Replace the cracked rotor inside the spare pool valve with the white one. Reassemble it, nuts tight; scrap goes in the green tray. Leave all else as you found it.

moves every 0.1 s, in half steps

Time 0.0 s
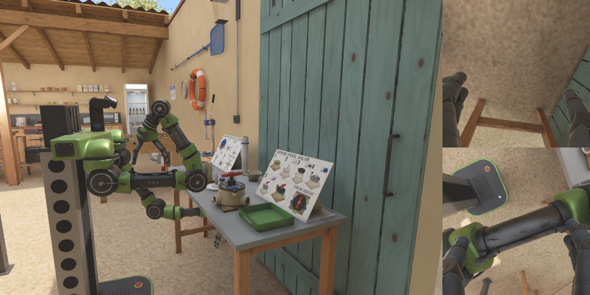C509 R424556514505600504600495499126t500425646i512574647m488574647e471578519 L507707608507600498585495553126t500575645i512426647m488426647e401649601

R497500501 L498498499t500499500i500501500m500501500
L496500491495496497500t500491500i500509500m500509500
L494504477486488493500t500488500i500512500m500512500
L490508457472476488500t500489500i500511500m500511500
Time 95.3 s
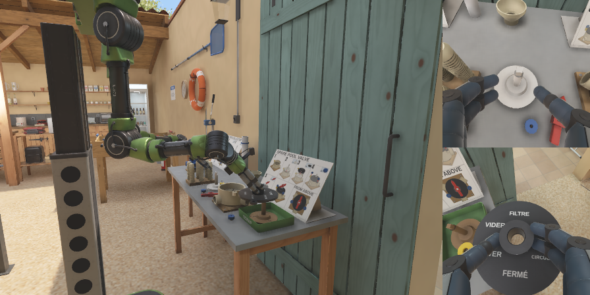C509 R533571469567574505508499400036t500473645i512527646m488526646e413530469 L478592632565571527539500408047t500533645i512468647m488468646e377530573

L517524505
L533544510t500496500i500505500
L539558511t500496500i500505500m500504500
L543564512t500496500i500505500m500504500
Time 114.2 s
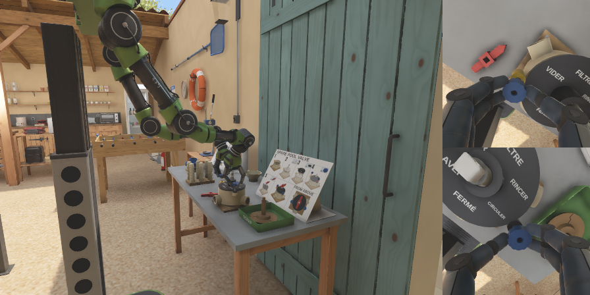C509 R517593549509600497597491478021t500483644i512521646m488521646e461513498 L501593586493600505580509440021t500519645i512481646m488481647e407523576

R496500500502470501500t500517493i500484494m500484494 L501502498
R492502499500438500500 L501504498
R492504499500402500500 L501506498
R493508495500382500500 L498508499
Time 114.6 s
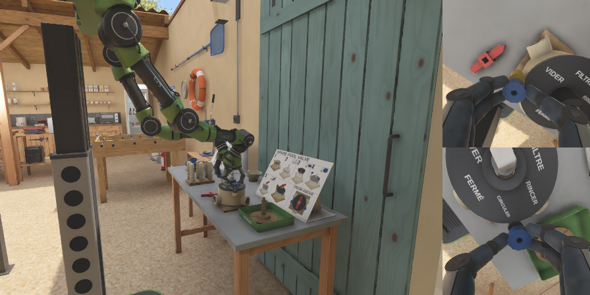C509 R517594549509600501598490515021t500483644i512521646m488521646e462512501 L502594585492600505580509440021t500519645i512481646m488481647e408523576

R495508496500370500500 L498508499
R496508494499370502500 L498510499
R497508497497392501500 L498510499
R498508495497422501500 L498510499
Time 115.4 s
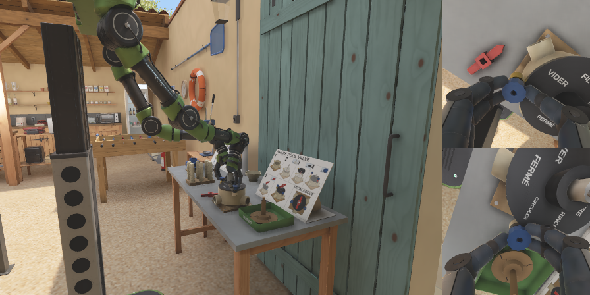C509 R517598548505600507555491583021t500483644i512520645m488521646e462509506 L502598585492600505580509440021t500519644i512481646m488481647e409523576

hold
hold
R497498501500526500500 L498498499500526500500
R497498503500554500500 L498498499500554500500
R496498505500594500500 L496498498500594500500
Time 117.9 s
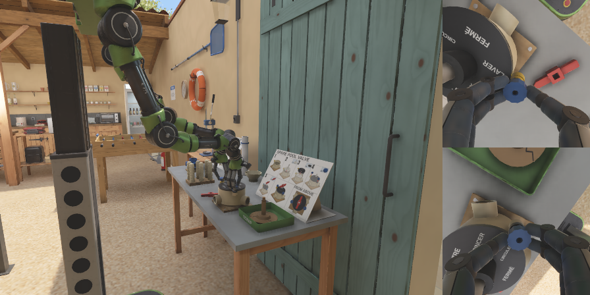C509 R518598549495600493446491417021t500482644i512520645m488520646e443524487 L501598586507600495419509559021t500520645i512482646m488482646e430511573

hold
Rt500509497i500492498m500492498 Lt500490497i500508497m500508497
R500496500500496500500t500501500i500499500m500499500 L500498500500496500500t500501500i500501500m500501500
R496498498500474500500t500498500i500501500m500501500 L500498500500476500500t500501500i500499500m500499500
R495498498499446502500t500497500i500502500m500502500 L498498499500448500500t500502500i500497500m500497500
R493500497499406502500t500496499i500503499m500503499 L498498499500408500500t500502500i500496500m500496500
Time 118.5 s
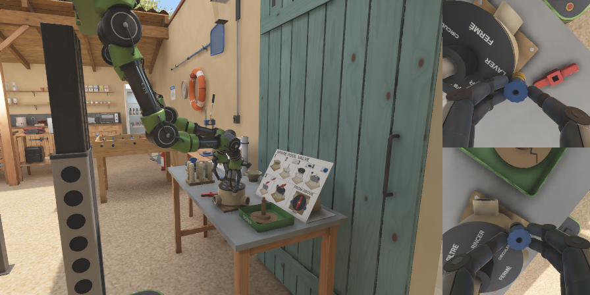C509 R518597549496600492456491411026t500480645i512522646m488522646e443524487 L501597586508600496413509549025t500523645i512480647m488480647e431510574

R493500497499376502500t500497500m500504500 L497498497500376500500t500505500i500493500m500493500
R494500499502356501500i500501500m500502500 L497498497500356500500t500505500
R494498499502348501500t500499500m500499500 L495498496500348500500t500505500
R496496500502346501500m500499500 L495498498499346502500t500501500
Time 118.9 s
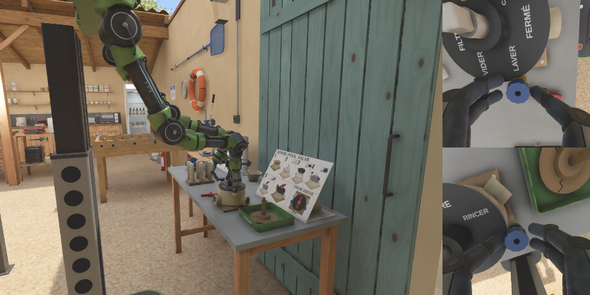C509 R517598549503599490529490405032t500476645i512524646m488525646e450521490 L502598586509600503404510476037t500528645i512474647m488474647e434507577

R494496499501344503500 L495498498497346501500
R494496499501344503500 L496496498498346499500
R495496498500344504500t500501500 L499498497498346499500
R495496498500346504500 L499498497498344499500
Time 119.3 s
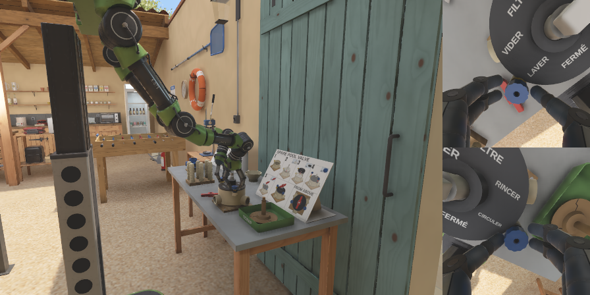C509 R517598549510599497593490464031t500476645i512524646m488524646e460514497 L502598586503599509458510410038t500528645i512474647m488473647e426513580

R497496497498346504500 L499498497498344499500
R497496497499346502500 L498498499499344497500
R497496497497346501500 L498498499499344497500
R498496495497346501500 L498498499500344496500
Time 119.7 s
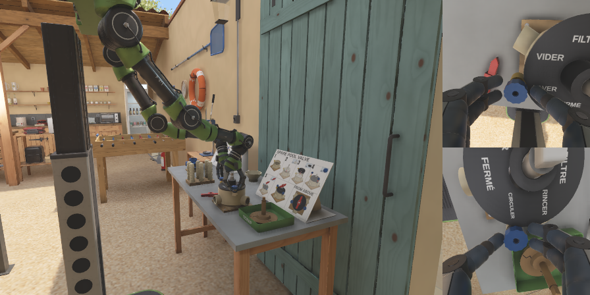C509 R517598549508600505587490549031t500476645i512524646m488524646e464508505 L501598586494599509545510411038t500528645i512473647m488473647e414520578

R497496497497350501500t500502500 L500498500500350496500
R498498495497370501500t500502499 L503498499502370496500
R499498497498398499500 L503496499502398496500
R499498497498436499500 L503498499502438496500
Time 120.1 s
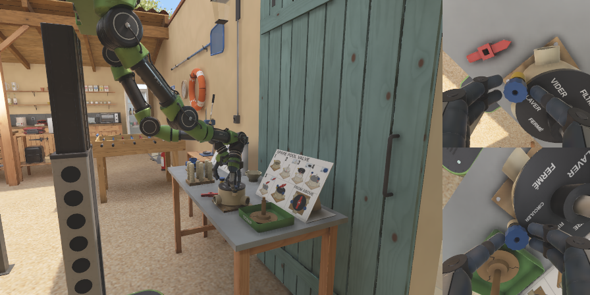C509 R517598548502600509528491596030t500477644i512524646m488524646e460510506 L502597586490600502594510468038t500528645i512473647m488473647e406523575

hold
R498498499500488500500 L500498500501490498500
L498498499
hold
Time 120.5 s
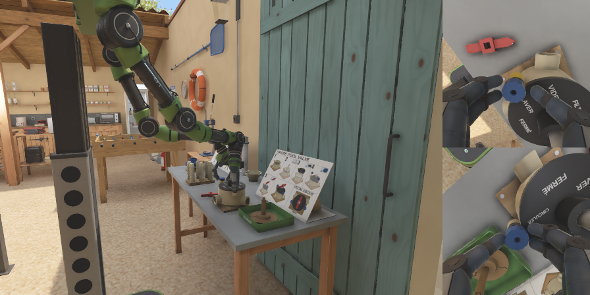C509 R517598548501600509514491599030t500477644i512524646m488524646e458511506 L502597586491600501598509481038t500528645i512473647m488473647e405524575

hold
Rt500497501i500497501m500497501 Lt500496500i500505500m500505500
hold
R498498499i500496500m500496500 Lt500496500i500505500m500505500
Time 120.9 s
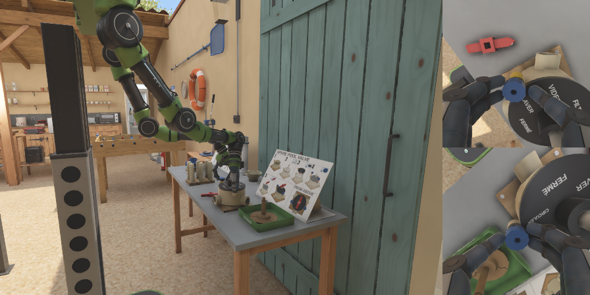C509 R517598548501600509514491599030t500475645i512522647m488522647e458511506 L502597586491600501598509481031t500525645i512477647m488477647e405524574

Ri500495500m500495500 Lt500496500i500505500m500505500
Ri500495500m500495500 Lt500496500i500505500m500505500
Ri500496500m500495500 Lt500496500i500501500m500501500
Ri500499500m500499500 Lt500496500
R499498497500504500500t500505499i500496499m500496499 L498500499500504500500t500496499i500505499m500505499
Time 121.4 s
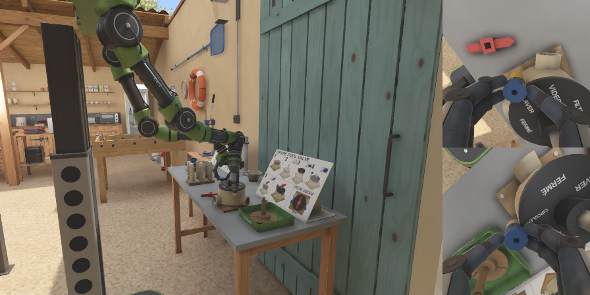C509 R517597549501600509514491599027t500474645i512518647m488518647e458511506 L502597586491600501598509481025t500521646i512479647m488479647e405524574

R497498497500524500500t500512496i500491496m500491496 L496500498500524500500t500489496i500512496m500512496
R497498497500552500500t500519493i500485494m500485494 L495500498502550501500t500482492i500518493m500518493
R496498498501592498500t500518493i500484494m500484494 L495500498502588501500t500480491i500518493m500518493
R496496498500624500500t500518494i500484494m500483494 L495500496500622500500t500482493i500515495m500515495
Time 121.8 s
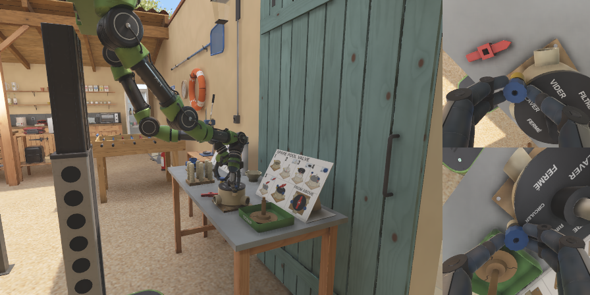C509 R517598548504600508538491592022t500478644i512517646m488517646e461510506 L502598586491600504590510458021t500520645i512482646m488481646e406523575

R495496498500644500500t500512496i500489496m500488496 L495498496498644499500t500481492i500515495m500515495
R496496500499652502500t500514496i500488496m500487496 L495498496498652499500t500480491i500516494m500516494
R496496500499654502500t500516495i500486495m500486495 L495498498498656499500
R496496500499654502500t500518493i500485494m500484493 L494498499497656501500t500480492
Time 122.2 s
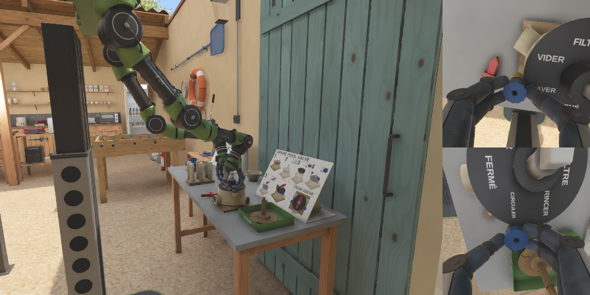C509 R517598549509600502594491533022t500478644i512517646m488517646e464509504 L501598585498599510529510405021t500520644i512482646m488481646e415519578

R496498500502656501500 L494498499497656501500
R497498501502656501500 L494498499499656502500
R497498503502656501500m500484494 L493498501499656502500
R497498503502656501500 L495498502499656502500
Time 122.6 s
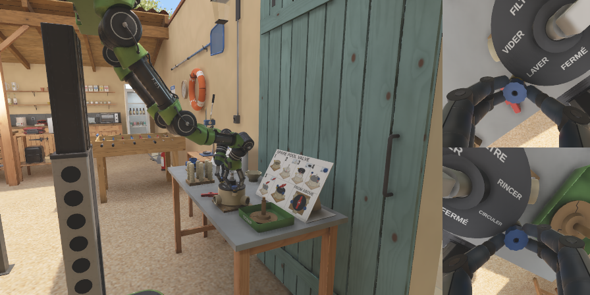C509 R517598549508600494585490448021t500479644i512517646m488517646e459515496 L501598585507599508443510418021t500520644i512482646m488481646e426513580

R498498504503656499500 L494498504500654504500
R499498502503656499500 L496498505501654503500
R499498502501656498500 L497498503501656503500
R499498502502652496500 L498498504502652501500
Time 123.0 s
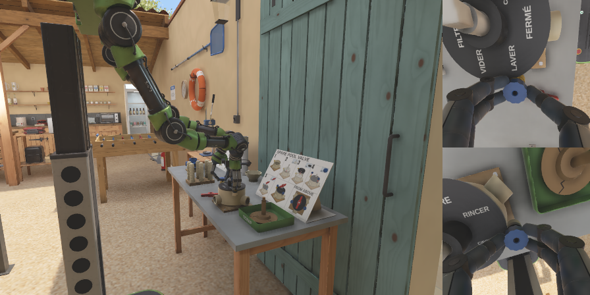C509 R517598549501600490523490403021t500479644i512517646m488517646e449521490 L501598585510599501402510481021t500520644i512482646m488482646e432508577

R499498502502630496500 L498498504504632502500
R501496503502602495500 L498498504504604502500
R501496503502562496500 L499498502504566502500
R499496502502532496500
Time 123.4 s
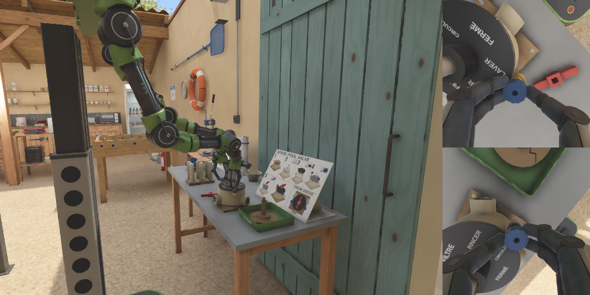C509 R517598549494600492450490414021t500479644i512517646m488517646e443524487 L501598586507600494416509554021t500520644i512482646m488481646e430510573

Lt500483493i500514495m500514495
Lt500486495i500511496m500511496
Lt500484494i500513496m500513496
Lt500482493i500514495m500515495
Rt500509497i500492497m500492497 Lt500491497i500507498m500507498
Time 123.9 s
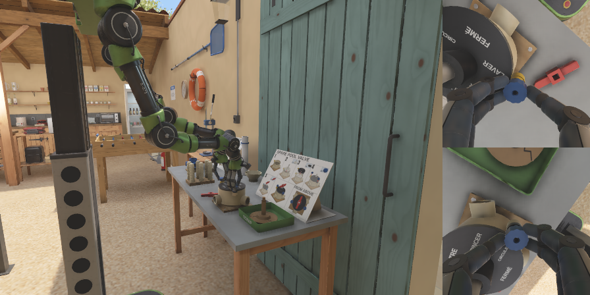C509 R517598549495600493446491416021t500479644i512517646m488517646e442524487 L501598586507600495419509558021t500520644i512482646m488482646e430511573

Rt500501500i500499500m500499500 Lt500500499i500501500m500501500
R499498502500486500500t500498500i500501500m500501500 L497498501500488500500t500501500i500498500m500498500
R499498502500462500500t500497500i500502500m500502500 L496498500500464500500t500502500i500497500m500497500
R497498501500428500500t500496500i500503500m500503500 L496498498500428500500t500503500i500496500m500496500
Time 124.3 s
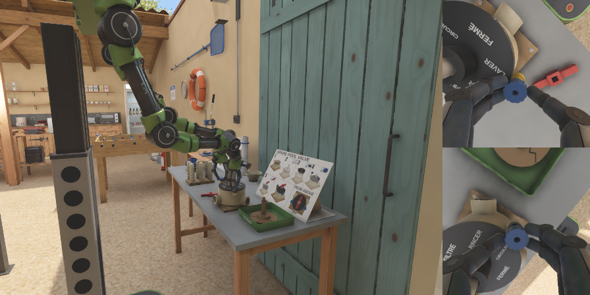C509 R517598549495600492456491411027t500476644i512520647m488519647e443524487 L501598586508600496413509548027t500523645i512479647m488479646e431510573

R496498500500392500500m500503500 L497498497501390498500t500505500i500494500m500494500
R496498500500364500500t500500499i500502500m500503500 L497498497500364500500
R497498501502350501500t500500501i500505500m500505500 L496498498500352500500t500502501m500497500
R497498501502346501500 L496498498497348501500t500501501
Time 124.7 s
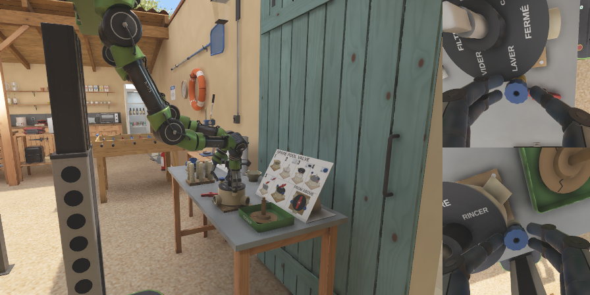C509 R517598549503599490530490405032t500474644i512524647m488524647e449521490 L501598586509600503404510475036t500527645i512474647m488474647e433508577

R496496500504346502500t500498502 L496498498497346501500
R494496499501346503500i500502500m500502500 L496498498497344501500
R495496498501344503500 L497496497498344499500
R495496496499344502500 L497498497498344499500
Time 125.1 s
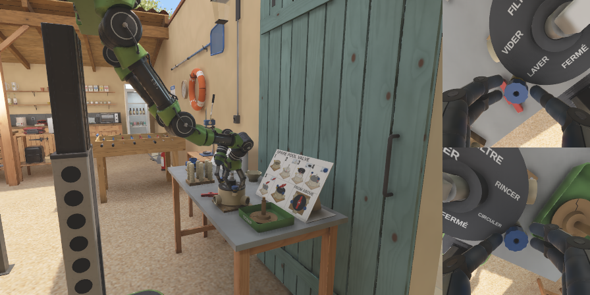C509 R517598549510599497593490464037t500473646i512526647m488526647e459515496 L501598586504599509459510409037t500528646i512474647m488474647e427512580

R495496496498344504500 L497498497498346499500
R495496496497346503500 L499498497498346499500
R495496496497346503500 L500498500499344497500
R498498495497346501500 L500498500499344497500
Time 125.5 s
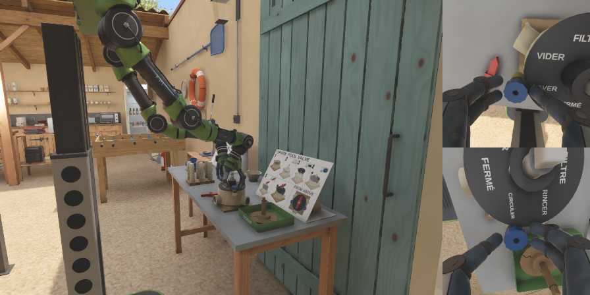C509 R517598549508600505587490549037t500473646i512526647m488526647e464509504 L501598586495599509545510411037t500528646i512474647m488474647e415519579

R498498495497344501500 L500498500502344496500
R498496495498358499500 L500498500502358496500
R498496495498382499500 L501498498502382496500
R500496496498418499500 L503496499500418496500
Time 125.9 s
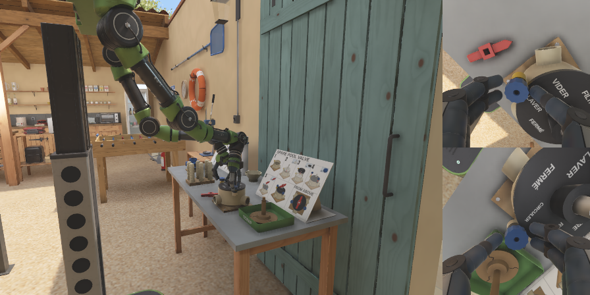C509 R517597548502600509527490596037t500473646i512526647m488526647e460510506 L501598586490599503594510469037t500528646i512474647m488474647e406523575

R499498497498454499500 L503496499502454496500
R499498497498480499500
hold
hold
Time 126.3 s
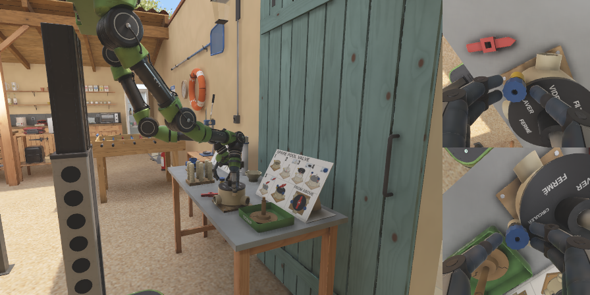C509 R517597548501600509514491599037t500473646i512526647m488526647e458511506 L502598586491600502598509482037t500528646i512474647m488474647e405524574

hold
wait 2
R498500499t500506500i500495500m500494500 Lt500495500i500505500m500505500
L498500499
Rt500506500i500495500m500494500 Lt500495500i500505500m500505500
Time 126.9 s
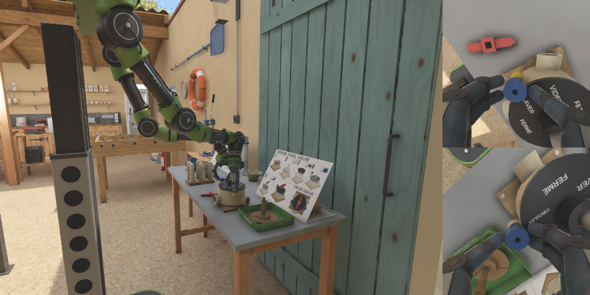C509 R517598548501600509514491599029t500477646i512523647m488523647e458511506 L502598586491600502598509482030t500524646i512477647m488477647e405524574

Rt500506500i500495500m500494500 Lt500495500i500505500m500505500
Rt500501500i500495500m500494500 Lt500495500i500505500m500505500
Rt500502500i500499500m500498500 Lt500499500i500501500m500501500
Rt500510496i500494498m500493497 Lt500492497i500506498m500506498
R498498499500504500500t500518493i500489496m500488495 L498498499500504500500t500484493i500512495m500512495
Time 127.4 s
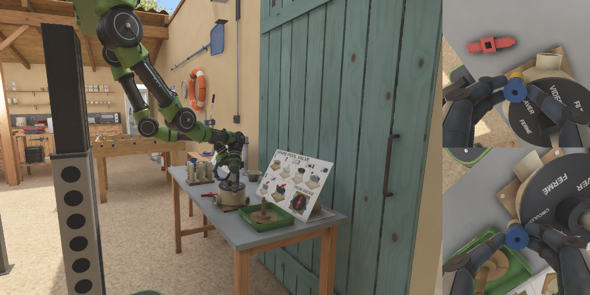C509 R517598548501600508514491599023t500479646i512520647m488519647e458511506 L502598586491600502598509482024t500521646i512480647m488480647e405524574

R498498499500524500500t500523490i500484494m500483493 L498498499500526500500t500478490i500517493m500516493
R496498500501552498500 L496498498498554499500i500516494m500515494
R496498500501590498500i500484494 L496498498498592499500i500516494m500515494
R495496502501622498500 L495498498498624499500m500515495
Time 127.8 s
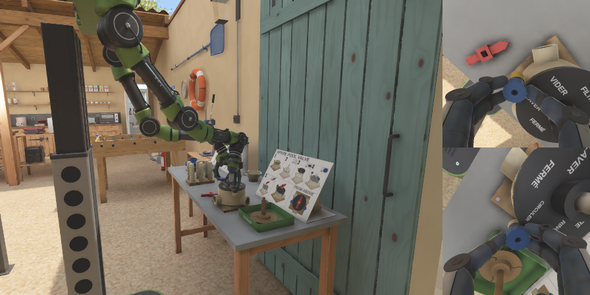C509 R517598548505600508546491589021t500480645i512519646m488518646e460510506 L501598585492600505586510450021t500520645i512481646m488482646e406523575

R497496503500644500500 L495498498498644499500
R497496503500652500500 L496498498498654499500
R497496503499654502500 L496496500498656499500
R498496504502656501500 L496496500497656501500
